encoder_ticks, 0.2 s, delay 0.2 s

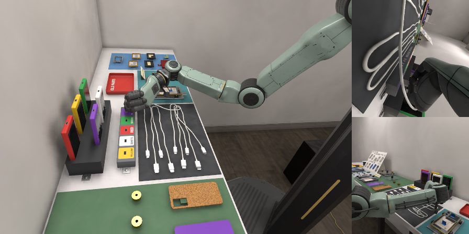R joints -19 24 76 72 -71 -149, 642 415 60, 63 70 -34, -73 68 7, 0, tips 20 49 127, 26 62 128, 8 52 82, -13 50 72. Torso joints 623. Base. Camera 107 832 532, 44 -66 -61, -79 -61 9
1835,2321,2908,2868,1240,351,0,20,49,127,26,62,128,8,52,82,-13,50,72,623,0,0,2048

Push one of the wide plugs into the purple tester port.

1837,2303,2933,2867,1235,356,16,22,32,129,23,79,131,8,53,90,-13,48,80,623,0,0,2048
